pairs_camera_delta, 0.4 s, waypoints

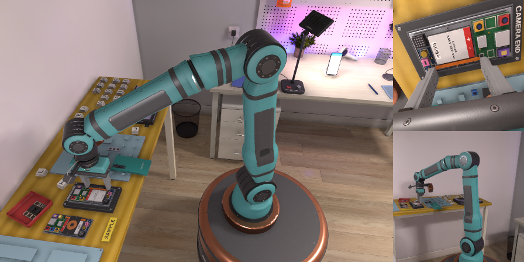R -331 180 943, 0 73 68, -99 -9 10, 63. Camera 809, 0 -74 -67

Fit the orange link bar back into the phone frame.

position x=+1 y=+11 z=+11 rotation rx=+0.0 ry=+0.2 rz=-0.2
